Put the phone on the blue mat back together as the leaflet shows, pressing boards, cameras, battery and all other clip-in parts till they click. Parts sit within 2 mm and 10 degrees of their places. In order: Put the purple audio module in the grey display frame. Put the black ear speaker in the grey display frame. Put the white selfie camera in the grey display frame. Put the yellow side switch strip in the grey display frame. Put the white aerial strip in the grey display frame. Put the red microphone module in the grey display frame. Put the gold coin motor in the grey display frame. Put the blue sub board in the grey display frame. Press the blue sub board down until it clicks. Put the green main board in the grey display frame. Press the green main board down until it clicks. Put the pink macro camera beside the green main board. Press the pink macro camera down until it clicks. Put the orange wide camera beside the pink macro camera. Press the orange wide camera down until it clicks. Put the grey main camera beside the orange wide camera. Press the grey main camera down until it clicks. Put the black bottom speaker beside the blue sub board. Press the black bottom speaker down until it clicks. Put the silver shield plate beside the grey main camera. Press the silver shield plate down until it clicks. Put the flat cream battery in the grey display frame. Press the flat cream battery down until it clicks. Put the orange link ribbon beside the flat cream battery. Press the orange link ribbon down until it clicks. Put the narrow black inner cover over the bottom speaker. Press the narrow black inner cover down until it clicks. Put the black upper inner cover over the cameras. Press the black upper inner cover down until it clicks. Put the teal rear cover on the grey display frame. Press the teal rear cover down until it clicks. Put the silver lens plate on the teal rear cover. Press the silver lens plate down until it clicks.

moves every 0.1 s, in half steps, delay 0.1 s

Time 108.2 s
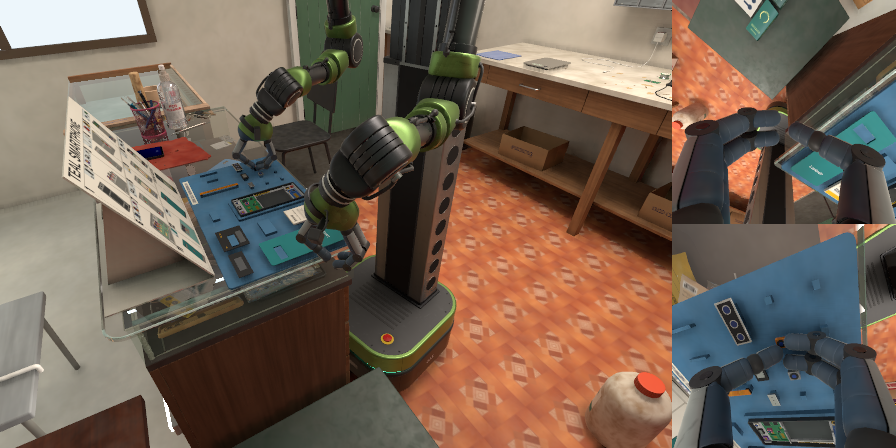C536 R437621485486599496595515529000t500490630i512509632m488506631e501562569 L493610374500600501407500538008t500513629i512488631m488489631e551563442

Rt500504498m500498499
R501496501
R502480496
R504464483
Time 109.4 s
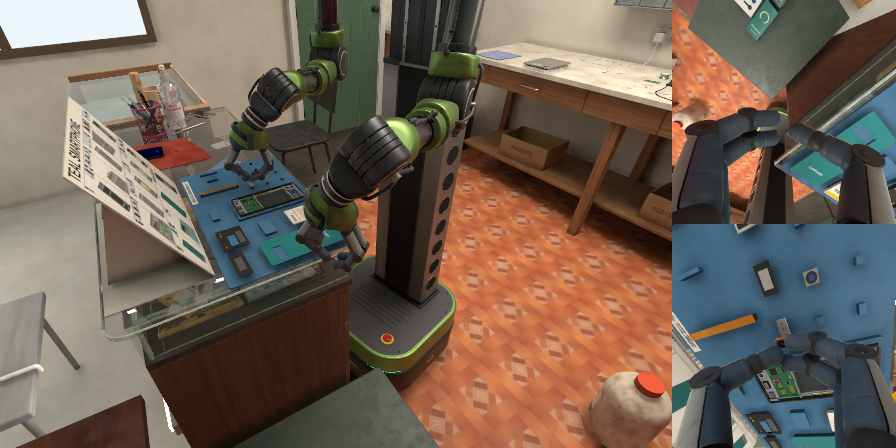C536 R440615454489599497595511528000t500491630i512509632m488504629e487566541 L493610374500600500407500538008t500513629i512488631m488489631e551563442

R512518392
R509532427
R506530462
hold
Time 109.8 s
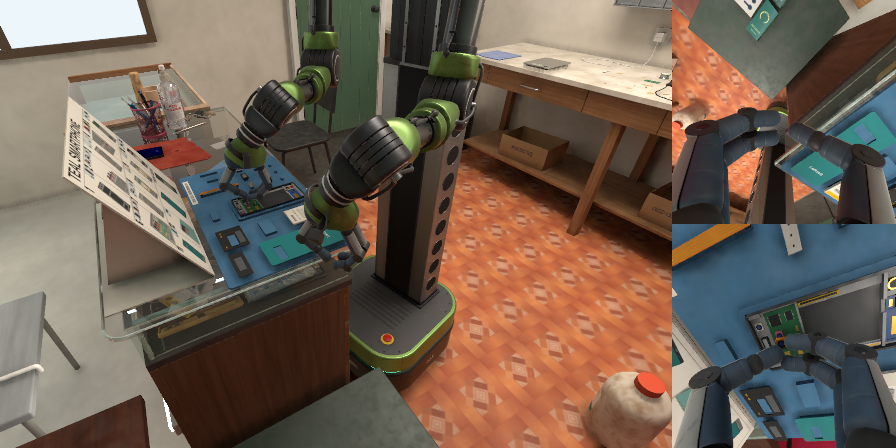C536 R441618437491600497595510528000t500491630i512509632m488504629e484565527 L493610374500600501407500538008t500513629i512488631m488489631e551563442

hold
hold
hold
hold
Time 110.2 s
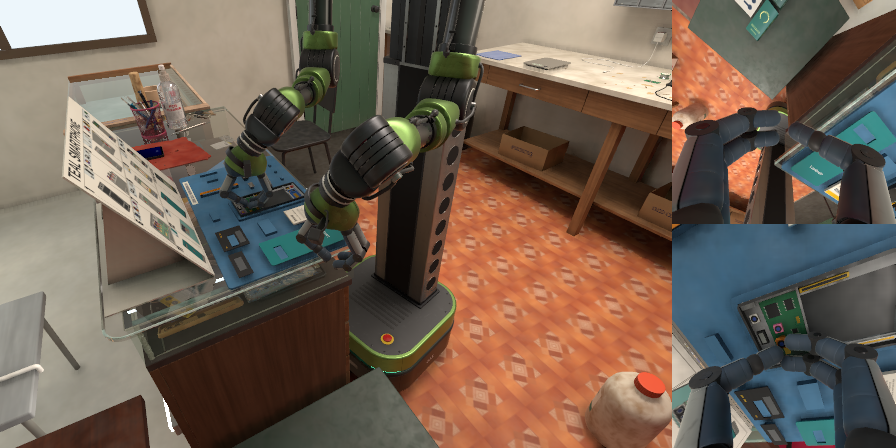C536 R442620435491600497595510528000t500491630i512509632m488504629e484564527 L493610374500600501407500538008t500513629i512488631m488489631e551563442

hold
Ri500494497
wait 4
R500498503
hold
hold
R501500504502490496500
R501502504502480493500
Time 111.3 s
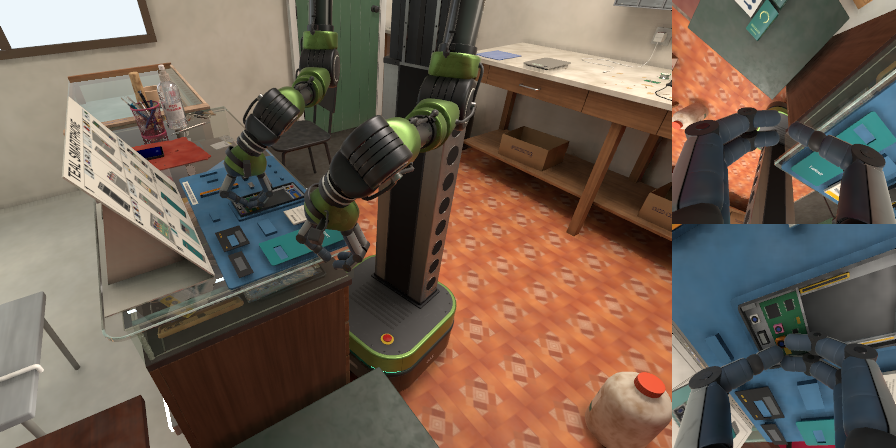C536 R442620436491600497595510528000t500491630i512509632m488504629e484564527 L493610374500600501407500538008t500513629i512488631m488489631e551563442

R501502504500480492500
R500502503500486494500
hold
hold
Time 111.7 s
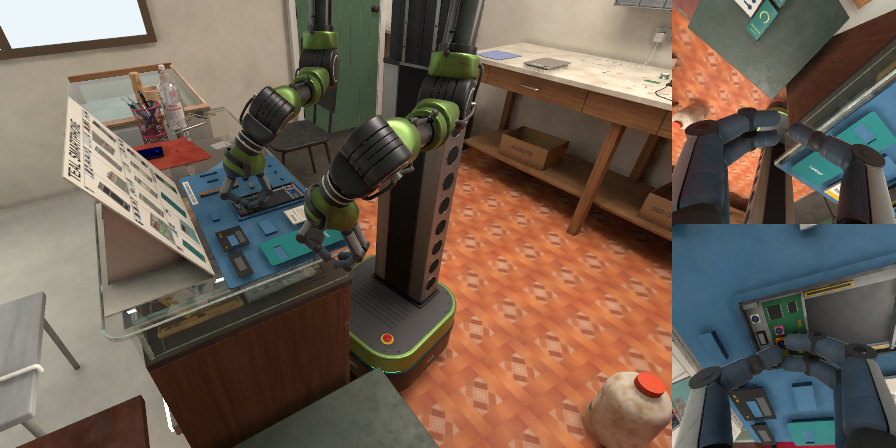C536 R442620436495600497592506538000t500491630i512509632m488504629e483565528 L493610374500600501407500538008t500513629i512488631m488489631e551563442

hold
hold
Rt500502499i500497498
Rt500499500i500499500
Rt500498500i500502500m500502500
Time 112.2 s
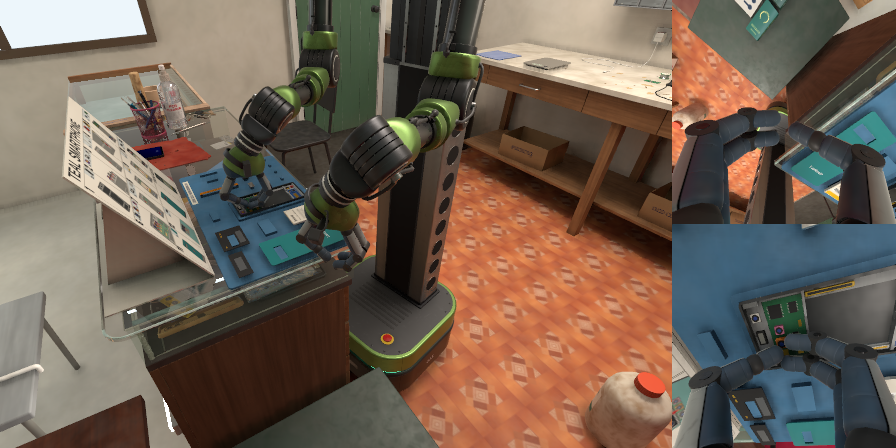C536 R442620436495600497592506538000t500491630i512509632m488504629e483565528 L493610374500600501407500538008t500513629i512488631m488489631e551563442

Rt500497500i500503500m500503500
Rt500496500i500504500m500505500
Rt500498500m500506501
Ri500501499m500505501
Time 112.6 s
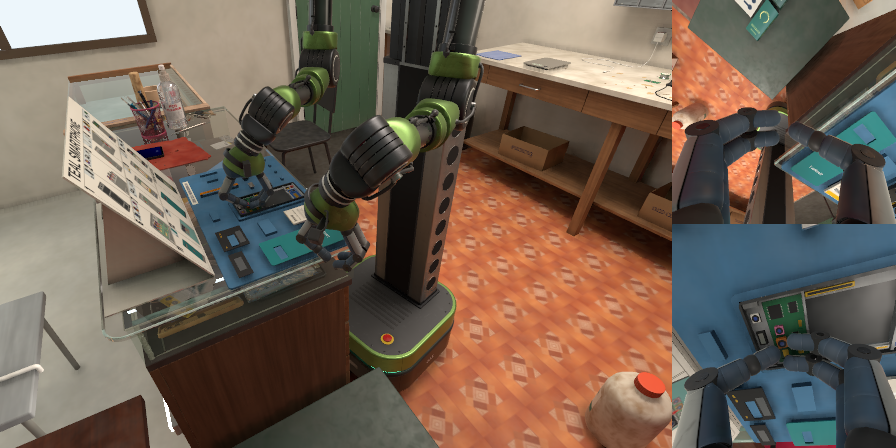C536 R442620436495600497592506538005t500487630i512512632m488507629e483565528 L493610374500600501407500538008t500513629i512488631m488489631e551563442

Rm500504501
Ri500499499
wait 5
R503494503t500498500i500502500m500502500
R501492504
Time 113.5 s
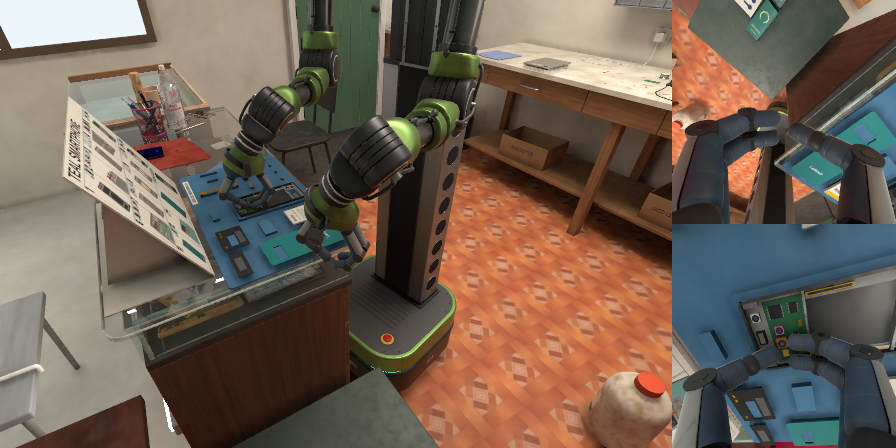C536 R442620436495600497592506538008t500487630i512512631m488512630e483565528 L493610374500600501407500538008t500513629i512488631m488489631e551563442

R503492506502496496500
R502494509505490493500
R505496512508480488500
R508498515511472482500
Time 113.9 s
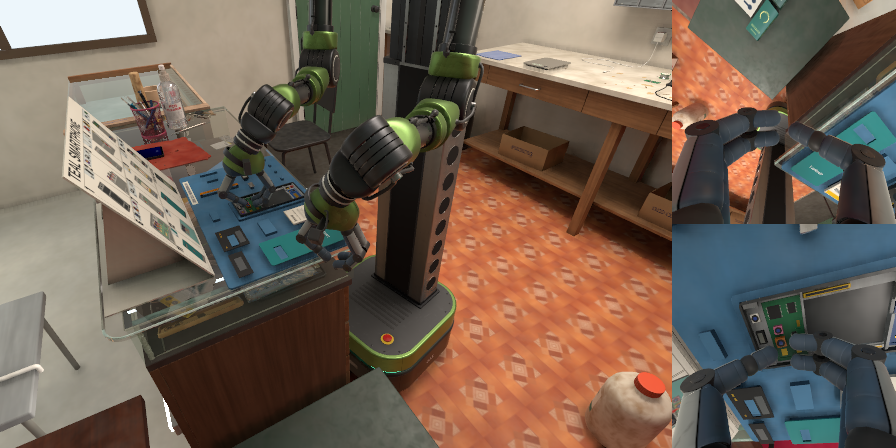C536 R442620436496600498592504539012t500485630i512514631m488514630e483565528 L493610374500600501407500538008t500513629i512488631m488489631e551563442

R508498515511472482500
R506500513508478485500
R504502510505486490500
R501506507
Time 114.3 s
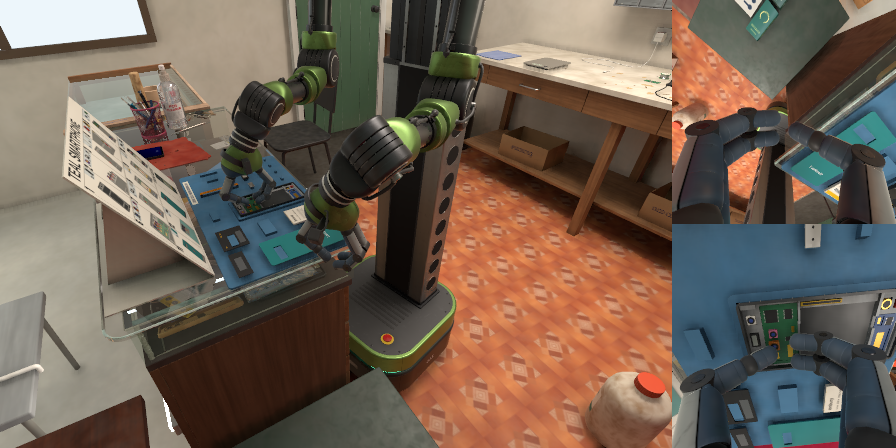C536 R443619438505600504585494552012t500485630i512514631m488514630e482565528 L493610374500600501407500538008t500513629i512488631m488489631e551563442

R500510506
R498514504
R500518506
R500520506
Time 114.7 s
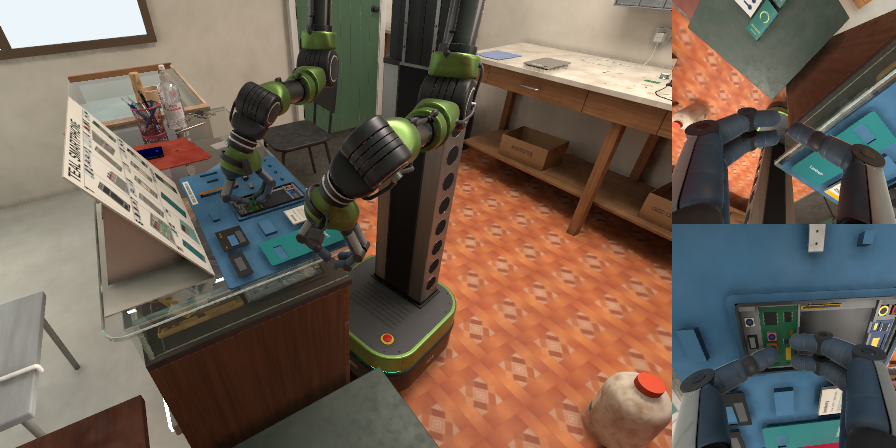C536 R443620439507600504583492554011t500486628i512514631m488514630e482565528 L493610374500600501407500538008t500513629i512488631m488489631e551563442

R501520507t500498502
Rt500496503
Rt500495505
hold
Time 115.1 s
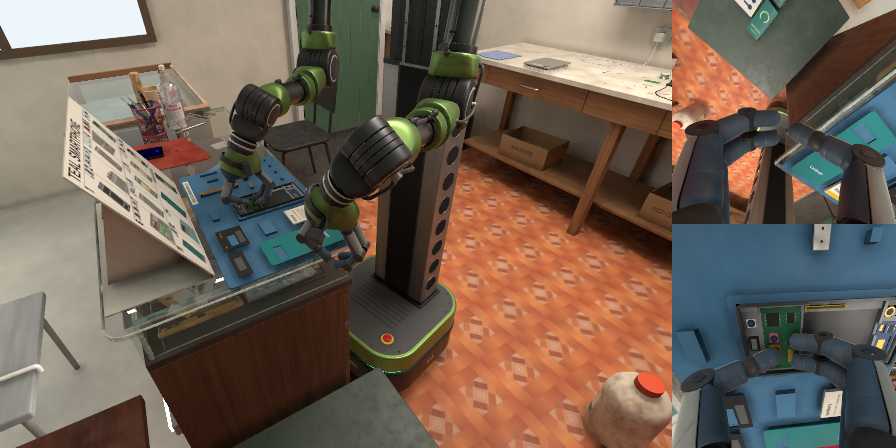C536 R443621439507600504584492554009t500488626i512514631m488514630e482565528 L493610374500600501407500538008t500513629i512488631m488489631e551563442

Rt500494506
Rt500493507
R504506507t500492507
R504494504t500491507
R504480510501502499500t500491507
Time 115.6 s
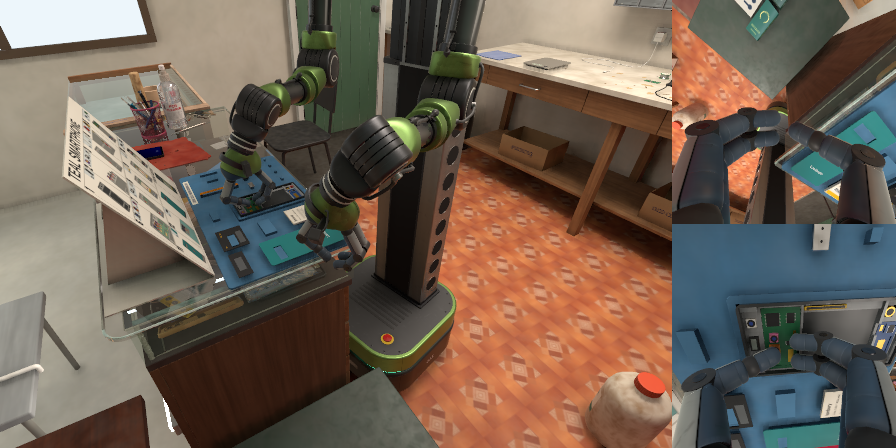C536 R443621439507600504584492554009t500487628i512514631m488514630e482565528 L493610374500600501407500538008t500513629i512488631m488489631e551563442

R502464520500504500500t500491506
R501460548493508504500t500492504i500501500m500501500
R499466585485514508500t500499499
R500482619480520510500t500504496
